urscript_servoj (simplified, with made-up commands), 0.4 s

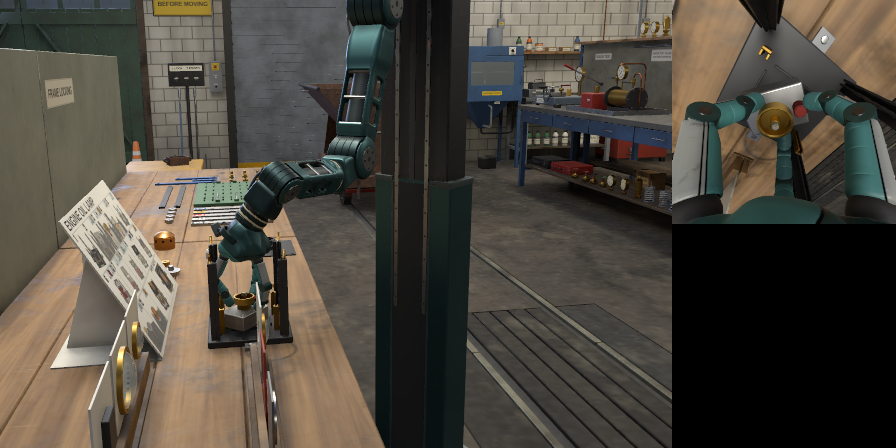R joints -10 12 82 -32 -70 -134, 488 2 70, -7 -9 -99, -83 56 1, 50, tips 0 -33 152, 28 16 152, -29 17 152. Torso joints 826. Base. Camera 1306 969 517, -73 -65 -23, -66 75 -1
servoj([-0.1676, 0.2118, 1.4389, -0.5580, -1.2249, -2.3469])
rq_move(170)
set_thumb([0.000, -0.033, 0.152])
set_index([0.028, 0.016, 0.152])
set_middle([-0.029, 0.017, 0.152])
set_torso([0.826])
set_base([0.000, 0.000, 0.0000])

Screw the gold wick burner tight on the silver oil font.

servoj([-0.1270, 0.1484, 1.5226, -0.3783, -1.0702, -2.6930])
rq_move(171)
set_thumb([0.000, -0.033, 0.153])
set_index([0.028, 0.017, 0.152])
set_middle([-0.029, 0.016, 0.152])
